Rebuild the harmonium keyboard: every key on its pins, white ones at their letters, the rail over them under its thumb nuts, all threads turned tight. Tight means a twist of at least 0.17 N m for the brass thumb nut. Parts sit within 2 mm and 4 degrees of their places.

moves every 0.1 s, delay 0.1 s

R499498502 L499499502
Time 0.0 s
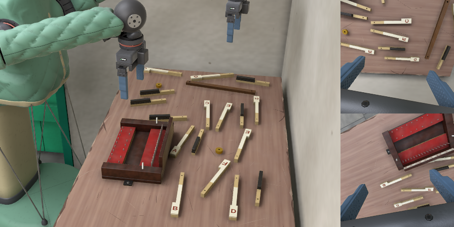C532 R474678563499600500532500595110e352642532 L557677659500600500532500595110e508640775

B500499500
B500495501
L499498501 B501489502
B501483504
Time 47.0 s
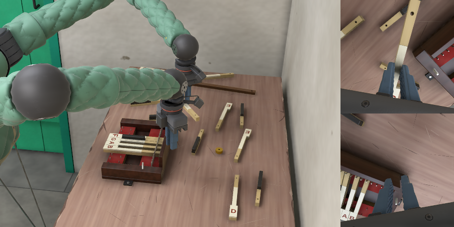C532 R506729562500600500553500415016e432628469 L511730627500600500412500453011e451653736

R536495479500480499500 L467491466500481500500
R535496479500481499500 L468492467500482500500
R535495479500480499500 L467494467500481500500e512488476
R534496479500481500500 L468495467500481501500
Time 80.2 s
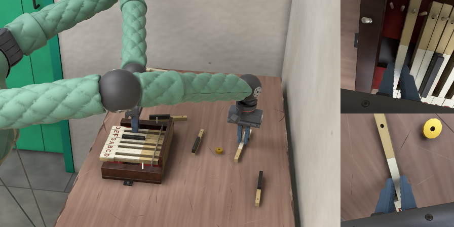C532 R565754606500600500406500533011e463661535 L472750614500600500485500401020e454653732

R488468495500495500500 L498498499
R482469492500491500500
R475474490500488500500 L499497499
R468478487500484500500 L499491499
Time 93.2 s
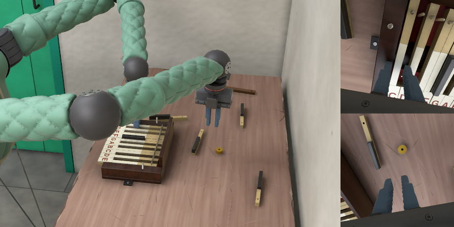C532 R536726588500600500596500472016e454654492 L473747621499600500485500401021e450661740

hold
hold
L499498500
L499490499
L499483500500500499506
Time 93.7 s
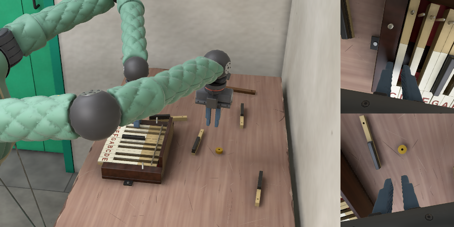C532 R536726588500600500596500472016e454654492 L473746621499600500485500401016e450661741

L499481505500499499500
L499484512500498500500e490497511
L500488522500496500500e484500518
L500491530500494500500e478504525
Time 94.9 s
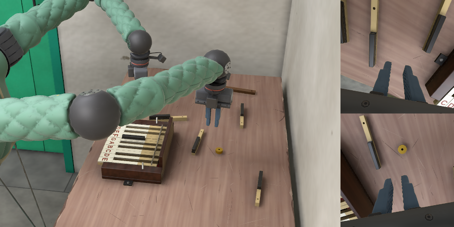C532 R536726588500600500596500472016e454654491 L475740664499600500514500401022e413671773

L501503530500495500500
L500503521501496500500
L499503512501497500500
L499503507
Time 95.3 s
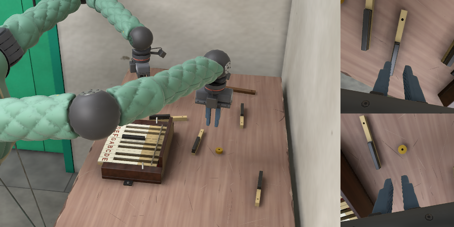C532 R536726588500600500596500472016e454654491 L475742674499600500520500402022e405675778

L499502502
L499502500
hold
hold
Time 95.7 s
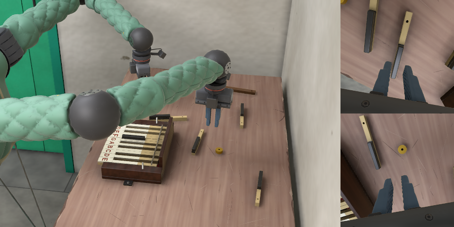C532 R536726588500600500596500472016e454654492 L475744675499600500521500402022e404676778

hold
L499502499
L500507499500500499500
L500512499
L499515499
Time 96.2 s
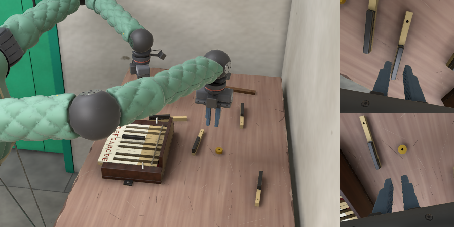C532 R536726588500600500596500472016e454654492 L475746675500600500521500402022e404677778

L499515498
L499513499
L499509499
L499505499
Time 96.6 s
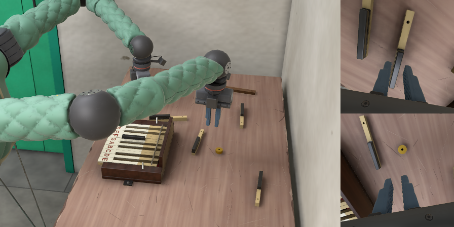C532 R536726588500600500596500472016e454654492 L475752675500600500520500402022e405678778

L499502499
hold
hold
L499498499500500500478
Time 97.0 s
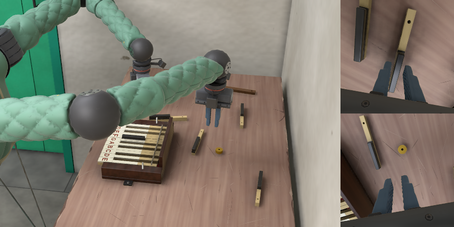C532 R536726588500600500596500472016e454654492 L475754675500600500521500402022e405679778

hold
hold
hold
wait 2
L499490500
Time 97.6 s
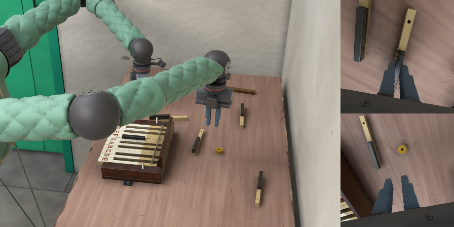C532 R536726588500600500596500472016e454654492 L475754675500600500520500402010e405679778

L499480499
L499471492500501500500e508488495
L499468485500502500500
L500468475500504500500
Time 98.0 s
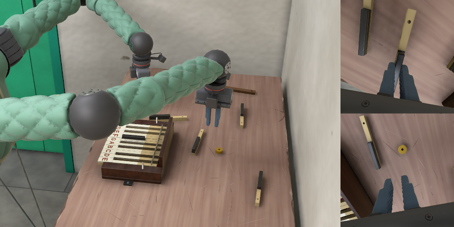C532 R536726588500600500596500472016e454654491 L475744672500600500519500402010e407675777

L499472466500506501500
L499476456500508501500e540475473
L499478448500509501500
L499480444500510501500
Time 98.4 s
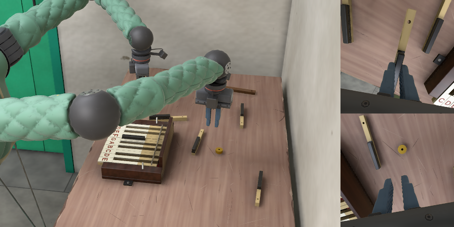C532 R536726588500600500596500472016e454654492 L476734655499600500509500400010e421665768

L499482444500510501500
L499485445500510501500e545478458
L499487445499510500500e542478456
L499490449499509500500
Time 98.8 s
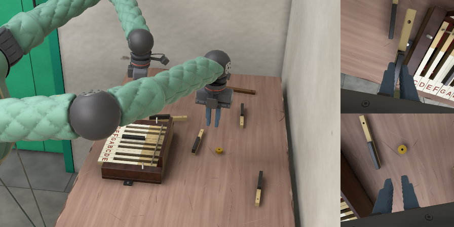C532 R536726588500600500596500472016e454654492 L476728633498600501494500400010e438655751

L499493458500507500500
L499498469500505501500
L499501477500504500500
L499506485499503500500
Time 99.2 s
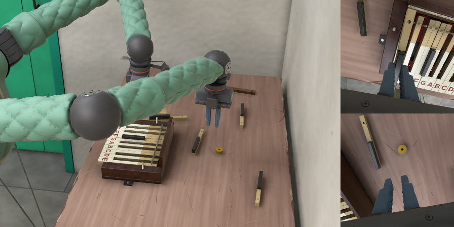C532 R536726588500600500596500472016e454654492 L476728619497600501486500401010e448652739

L499509491
L499512496
L499511498
L498509499
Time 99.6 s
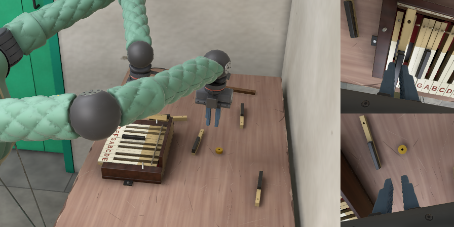C532 R536726588500600500596500472016e454654492 L476732617497600500485500401010e450654737

L498505499e504502495
L499502499e503501496
hold
hold
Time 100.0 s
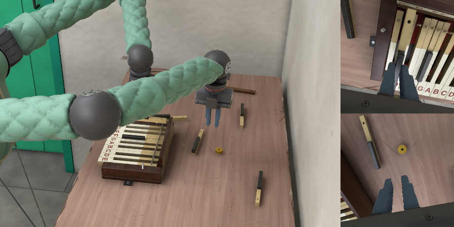C532 R536726588500600500596500472016e454654492 L476734617497600500485500401010e451654737

hold
L499500500
L498503500
L498507500
L498509499
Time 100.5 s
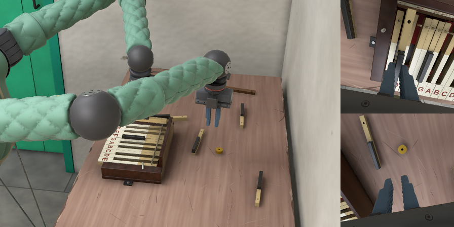C532 R536726588500600500596500472016e454654492 L476735617497600500485500401010e451655737

L499508499
L499507499
L499506500
L498507500
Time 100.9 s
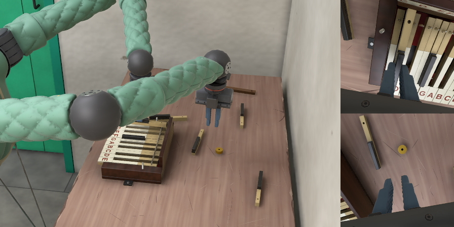C532 R536726588500600500596500472016e454654492 L476739617497600500485500401010e452657737

L499506499
L499506499
L499506499
L498506499500500499500
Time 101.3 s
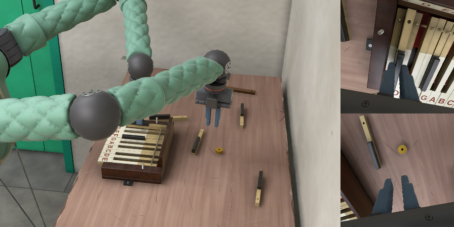C532 R536726588500600500596500472016e454654492 L475743617497600500485500401010e452659737

L498505499500500498500
L499505499500500497500
L499504499
L499502499
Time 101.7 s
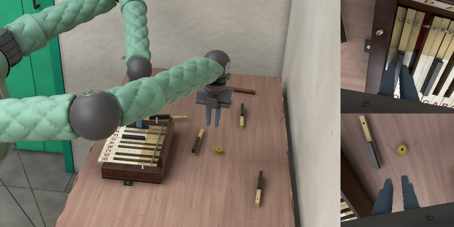C532 R536726588500600500596500472016e454654492 L475745617500600500485500401010e453660737

hold
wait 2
L498499499500500500510
L498499499500500500505
hold
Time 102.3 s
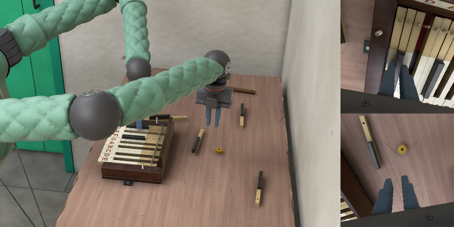C532 R536726588500600500596500472016e454654492 L475746617500600500485500401014e453660737

hold
L499494500
L499486500e499494500
L501480502500499500508
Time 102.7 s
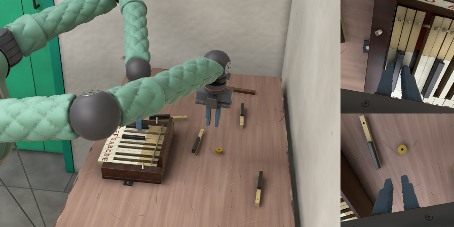C532 R536726588500600500596500472016e454654492 L475745617500600500485500401015e452659737

L504478506
L509481515500497500500
L514485522500495500500
L520489531500493500500
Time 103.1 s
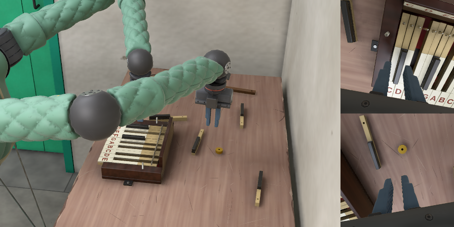C532 R536726588500600500596500472016e454654492 L478738621500600500488500401023e447657742

L525494538500491500500e482507521
L525500540501491500500
L523504536501492500500
L518508529500494500500
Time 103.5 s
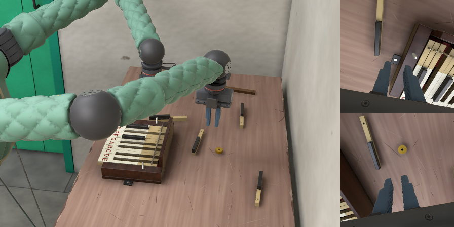C532 R536726588500600500596500472016e454654492 L488736637499600500500500400023e439660752

L514510521500495499500
L509511515501496499500
L505510508
L502508503500499500500
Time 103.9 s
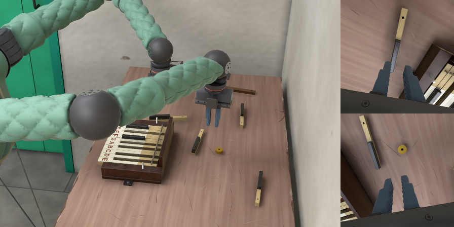C532 R536726588500600500596500472016e454654492 L494741645500600500506500400023e436664755

L500505500
L499502500
Le504499496
hold
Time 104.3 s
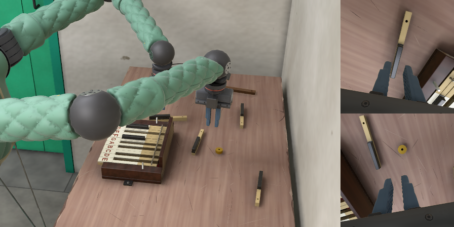C532 R536726588500600500596500472016e454654492 L494744646499600500507500400023e436664755

hold
hold
L500503499
L500508499
